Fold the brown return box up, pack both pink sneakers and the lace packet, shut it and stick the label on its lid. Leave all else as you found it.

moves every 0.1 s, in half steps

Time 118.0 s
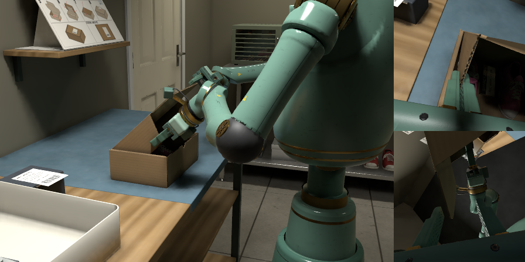C515 R503557580460504408560576477052e596547644 L473588536428564527530493595002e523559449

hold
R499504502
R500504500
hold
hold
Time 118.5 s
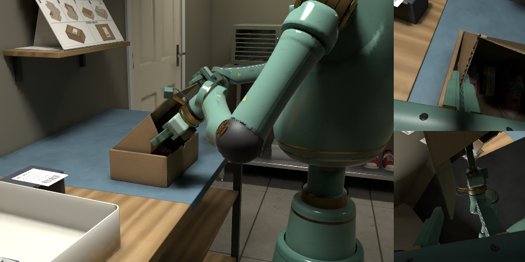C515 R503558581460504408561576477052e595547644 L473588536428564527530493595002e523559449

R498500501
R482494512501500498500e486502496
R470490521499500496500e477504492
R475492516
hold
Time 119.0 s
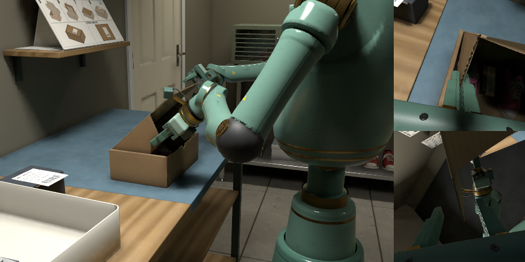C515 R499556584461504408562575477052e592547643 L473588536428564527530493595002e523558449

hold
hold
R500502500500500500460 L500502500500500500527
R500502500500500500460
R500502500500500500460
R501502498500500500486
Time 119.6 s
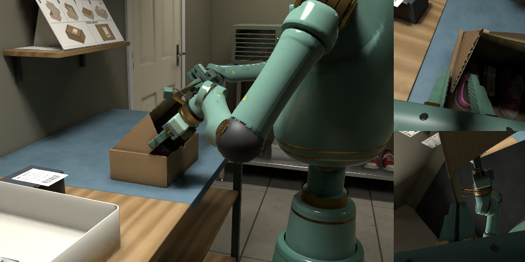C515 R499556584460504408562575477003e592547643 L472588536428564527530493595029e523558449

hold
hold
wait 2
L514490493
L537470485
L547458477
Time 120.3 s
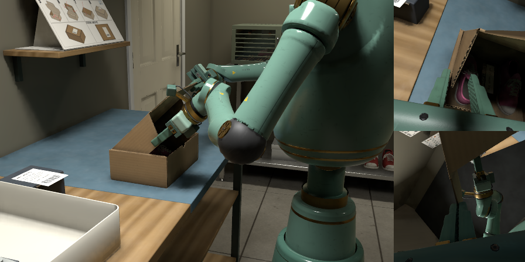C515 R499556584460504408562575477002e592547643 L476585535429564527530493595029e525559448

L544460474
R502504499 L523472469496512499500
R504506499e505506497 L494486461488534499500e464442426
R504508499e506510493 L475496454484550498500e447408403
R505508497500500500500e506512491 L470498451483554495500
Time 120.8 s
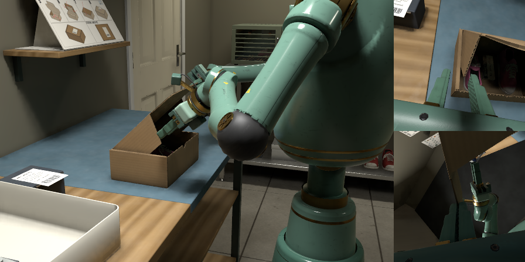C515 R499556583460504408562575477002e593549642 L479578526436567537549499587029e521550433

R507510498501500502500e506510491 L470496455481556495500
R507510498e507510489 L466494464481556495500
R507514498506500516500e509520480 L458492481483556495500
R512520495513500538500e516530471 L448488503483556495500
R514528495519500555500e517534465 L441484522483556493500
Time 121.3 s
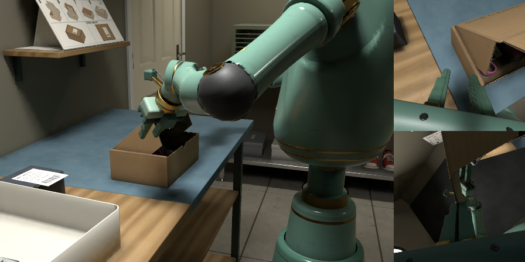C515 R501559583460503409551584481002e596554637 L469576519461577551585508552029e512528422

R512530495522500559500 L433482534483556493500
R509532496523500560500 L436482547485556496500
R505532495523500562500 L443486559485556496500
R502532499523500562500 L459492576485550496500
R498530499523502562500 L480502592488542499500
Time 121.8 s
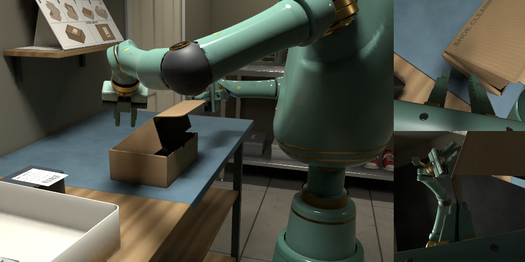C515 R504567582459500409500600500002e598562627 L454571533491585551600508504029e497523443

R498530499523502562500 L496510600490534499500
R496530501521502561500 L504514602490530499500
R491530502521502561500 L506516603490528499500
R486528505523502562500 L506518601490528499500
R484526504523502560500 L512526580492524500500
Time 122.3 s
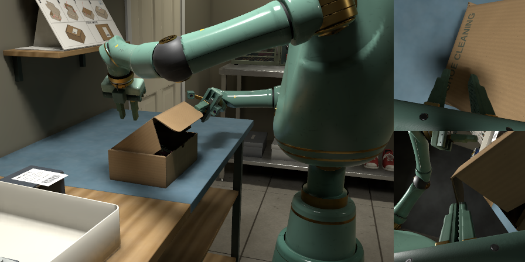C515 R502574583460495408447583518002e594567617 L454574560506590543596505474029e492522476

R482524506523502560500 L526540544496514501500
R482524504522502559500 L527542513498506501500
R485526502520502557500 L519530499
R487528503519502553500 L511518497500500500500
R491530502518502548500 L509516496
